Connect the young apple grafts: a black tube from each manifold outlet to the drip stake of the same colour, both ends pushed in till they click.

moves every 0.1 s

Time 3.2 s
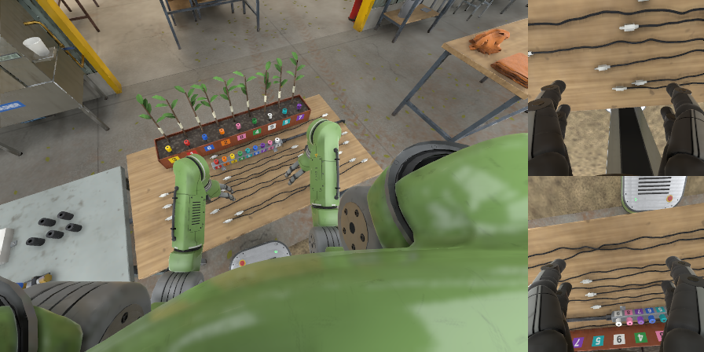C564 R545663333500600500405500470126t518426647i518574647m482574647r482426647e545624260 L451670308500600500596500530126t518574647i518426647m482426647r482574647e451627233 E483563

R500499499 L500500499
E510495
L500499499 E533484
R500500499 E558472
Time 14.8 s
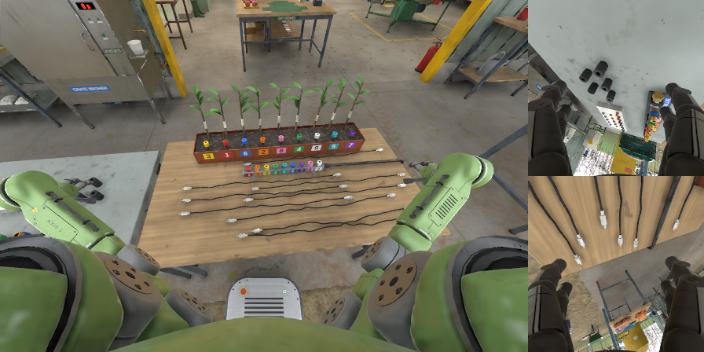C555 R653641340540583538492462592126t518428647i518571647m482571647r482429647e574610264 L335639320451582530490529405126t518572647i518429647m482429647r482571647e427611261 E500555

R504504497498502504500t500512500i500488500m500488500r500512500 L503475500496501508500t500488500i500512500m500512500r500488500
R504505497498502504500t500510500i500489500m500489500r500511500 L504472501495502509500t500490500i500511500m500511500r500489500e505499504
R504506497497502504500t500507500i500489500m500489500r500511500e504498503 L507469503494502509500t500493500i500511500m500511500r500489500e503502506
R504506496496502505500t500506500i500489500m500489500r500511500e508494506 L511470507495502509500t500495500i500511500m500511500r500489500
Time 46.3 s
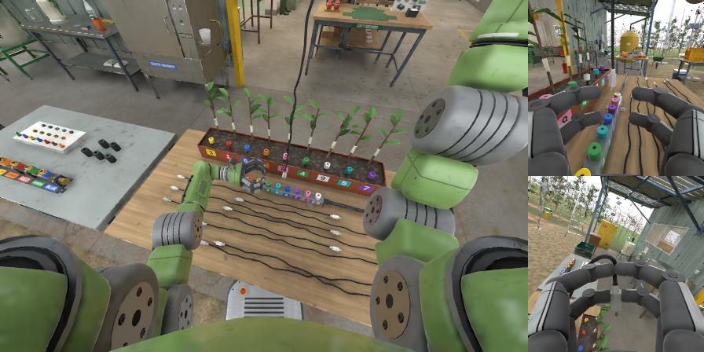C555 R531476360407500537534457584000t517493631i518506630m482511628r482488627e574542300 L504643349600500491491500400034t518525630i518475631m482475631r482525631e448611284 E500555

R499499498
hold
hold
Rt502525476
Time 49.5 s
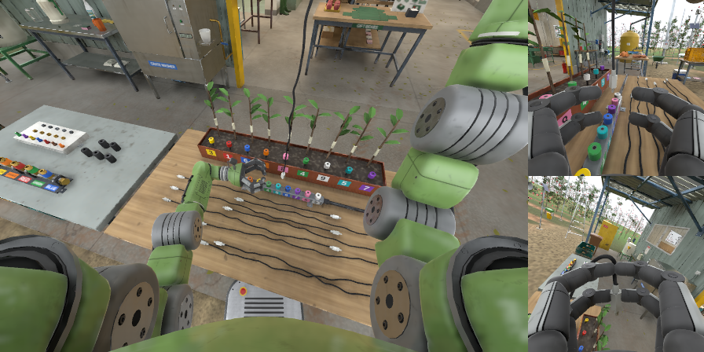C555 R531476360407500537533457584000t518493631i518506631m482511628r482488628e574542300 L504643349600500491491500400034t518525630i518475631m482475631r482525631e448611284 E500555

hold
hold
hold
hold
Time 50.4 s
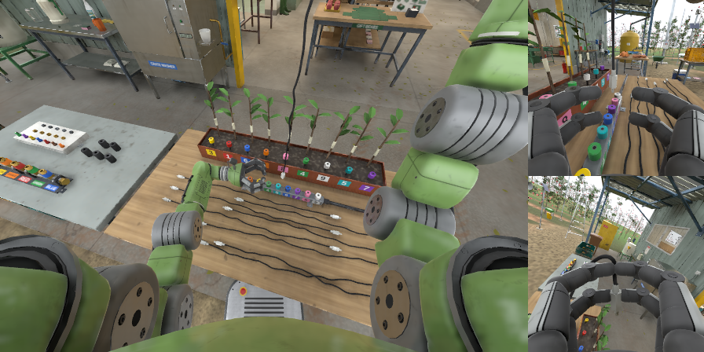C555 R531476360407500537533457584000t518493631i518506631m482511628r482488628e574542300 L504643349600500491491500400034t518525630i518475631m482475631r482525631e448611284 E500555

hold
hold
hold
hold
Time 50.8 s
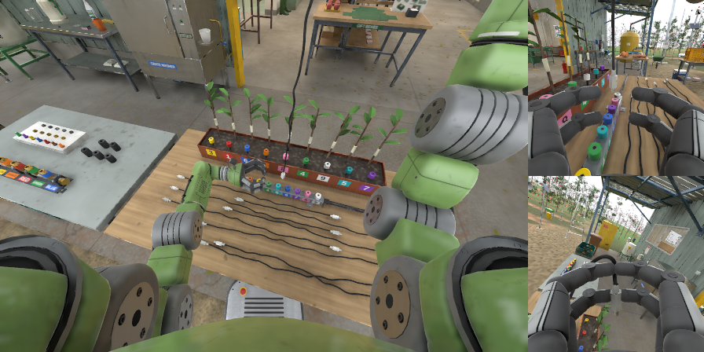C555 R531476360407500537533457584000t518493631i518506631m482511628r482488628e574542300 L504643349600500491491500400034t518525630i518475631m482475631r482525631e448611284 E500555

hold
hold
hold
hold
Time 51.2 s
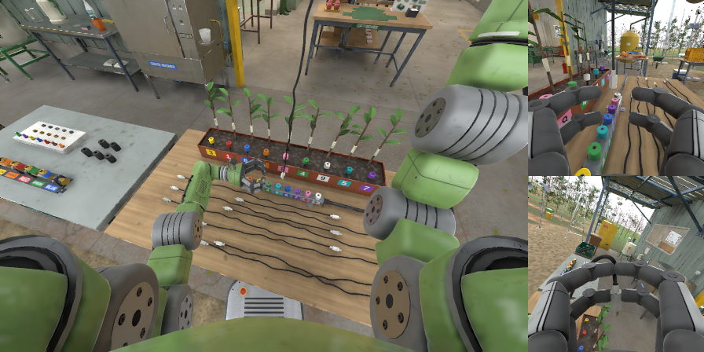C555 R531476360407500537533457584000t518493631i518506631m482511628r482488628e574542300 L504643349600500491491500400034t518525630i518475631m482475631r482525631e448611284 E500555

hold
hold
hold
hold
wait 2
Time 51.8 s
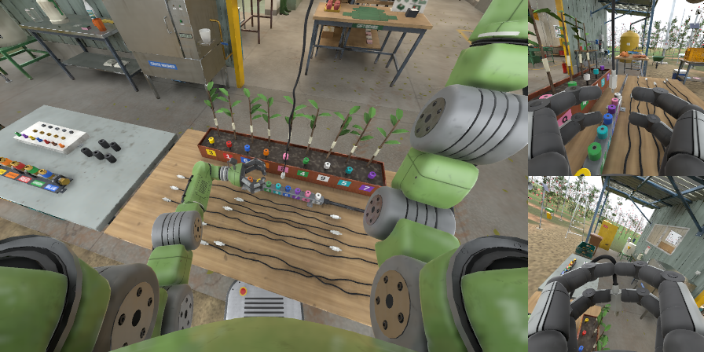C555 R531476360407500537533457584000t518493631i518505631m482511628r482488628e574542300 L504643349600500491491500400034t518525630i518475631m482475631r482525631e448611284 E500555

hold
hold
hold
hold
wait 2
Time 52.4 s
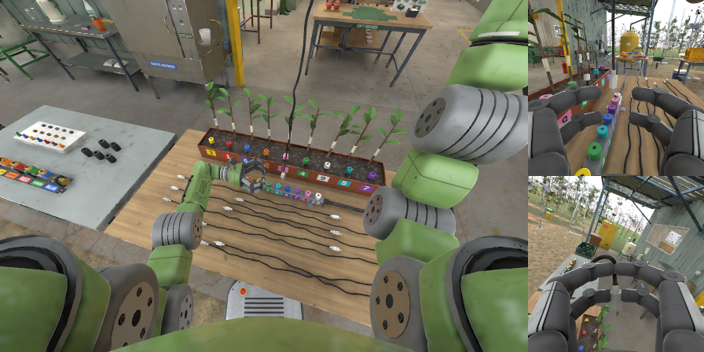C555 R531476360407500537533457584000t518493631i518505631m482511628r482488628e574542300 L504643349600500491491500400034t518525630i518475631m482475631r482525631e448611284 E500555

hold
hold
hold
hold
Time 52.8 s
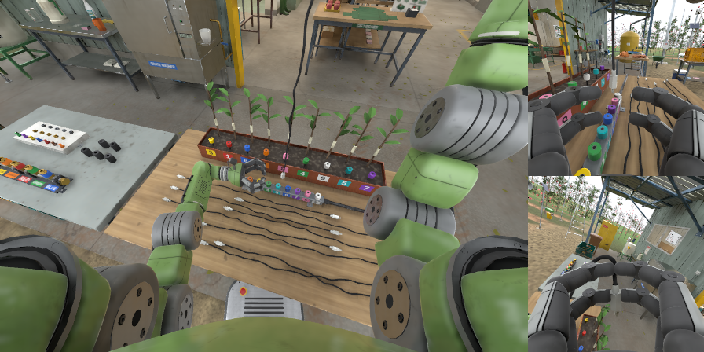C555 R531476360407500537533457584000t518493631i518506631m482511628r482488628e574542300 L504643349600500491491500400034t518525630i518475631m482475631r482525631e448611284 E500555

hold
hold
hold
hold
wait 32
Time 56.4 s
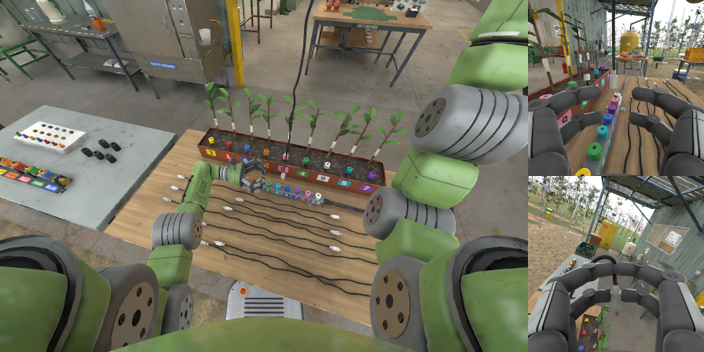C555 R531476360407500537533457584000t518493632i518506631m482511628r482488628e574542300 L504643349600500491491500400034t518525630i518475631m482475631r482525631e448611284 E500555

hold
hold
hold
hold
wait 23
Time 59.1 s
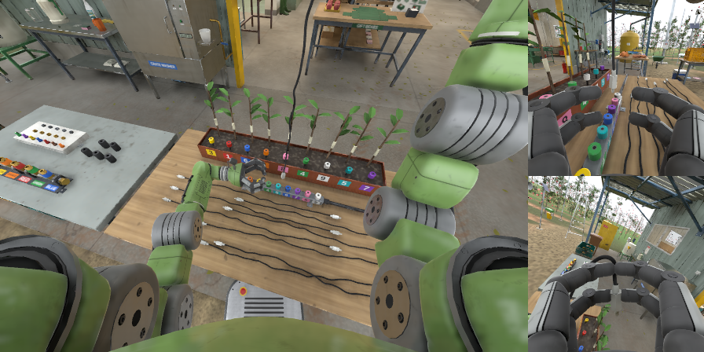C555 R531476360407500537533457584000t518492632i518506631m482511628r482488628e574542300 L504643349600500491491500400034t518525630i518475631m482475631r482525631e448611284 E500555

hold
hold
hold
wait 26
L506494501501503500500t500496500i500503500m500503500r500497500e502500507
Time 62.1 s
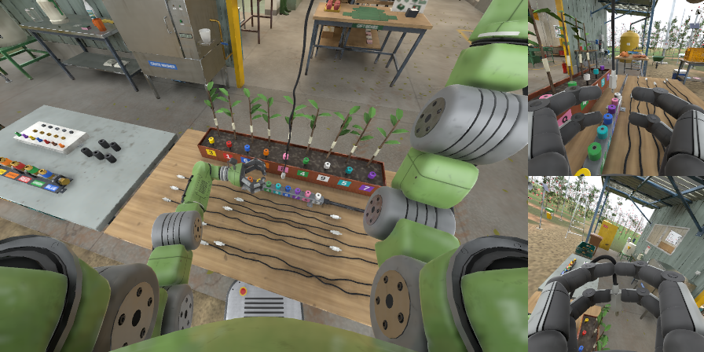C555 R531476360407500537533457584000t518492632i518506631m482511628r482488628e574542300 L504643349600500491491500400034t518525630i518475631m482475631r482525631e448611284 E500555

L514488503502507500500t500493498i500508497m500508497r500492497
L523484504502510500500t500497500i500502500m500502500r500498500
L528484503502510500500t500494498i500509496m500509496r500491496
L529489499502507500500t500501501i500498501m500498501r500502501
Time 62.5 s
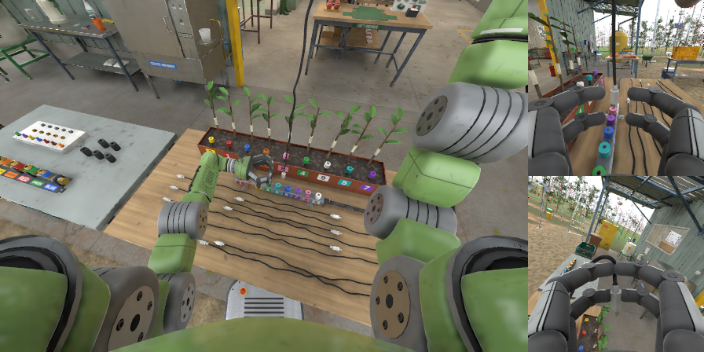C555 R531475360407500537533457584000t518492632i518506631m482511628r482488628e574541300 L513637350598500479479503402023t518520630i518480629m482480629r482520629e452608291 E500555

L528494495t500502501i500498501r500502501
L523497493
L517498494m500498501
L509499496500500500500
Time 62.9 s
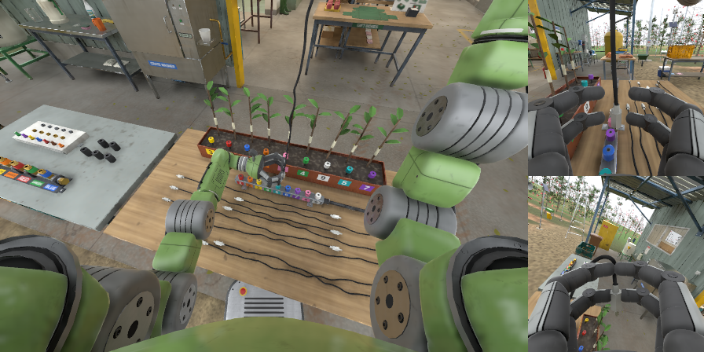C555 R531475360407500537533457584000t518492632i518506631m482511628r482488628e574541300 L523635348597500477477503403027t518522630i518479630m482479630r482521630e456608291 E500555

hold
hold
hold
hold
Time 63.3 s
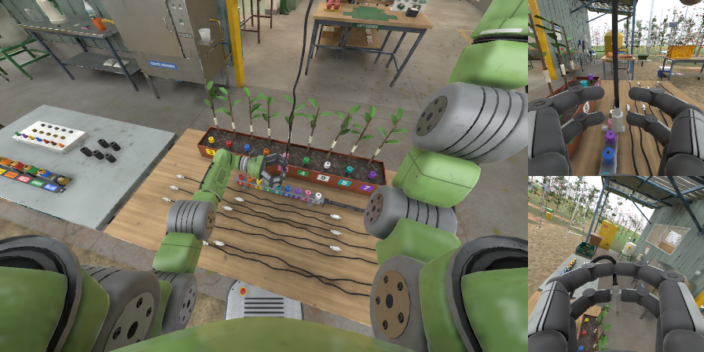C555 R531475360407500537533457584000t518492632i518506631m482511628r482488628e574541300 L524635348597500477477503403027t518522631i518479630m482479630r482521630e456608290 E500555

hold
hold
hold
hold
